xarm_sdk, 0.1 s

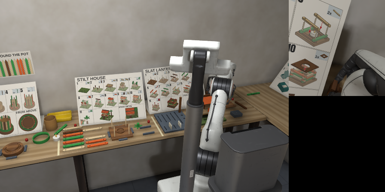R 748 -397 57, 7 19 -98, 94 -34 0, 9, tips 21 44 176, 22 87 178, 9 62 97, -14 57 86, -30 57 78. Base. Camera -648 489 871, 85 -25 -46, -28 -96 -1
arm.set_servo_cartesian([748.1, -397.4, 57.5, 179.7, -11.7, 69.9])
arm.set_gripper_position(58)
arm.move_thumb(21.1, 43.6, 176.3)
arm.move_index(21.9, 86.6, 177.9)
arm.move_middle(8.9, 61.8, 97.4)
arm.move_ring(-13.6, 57.0, 86.5)
arm.move_little(-29.7, 56.9, 77.8)
base.move(0.0, 0.0, 0.0)

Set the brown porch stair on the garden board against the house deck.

arm.set_servo_cartesian([710.3, -390.7, 89.4, 180.0, -12.4, 66.8])
arm.set_gripper_position(0)
arm.move_thumb(23.6, 69.0, 168.3)
arm.move_index(25.7, 63.2, 169.9)
arm.move_middle(8.9, 61.7, 93.4)
arm.move_ring(-14.6, 58.0, 82.5)
arm.move_little(-29.7, 57.9, 74.8)
base.move(0.0, -0.2, 0.0)
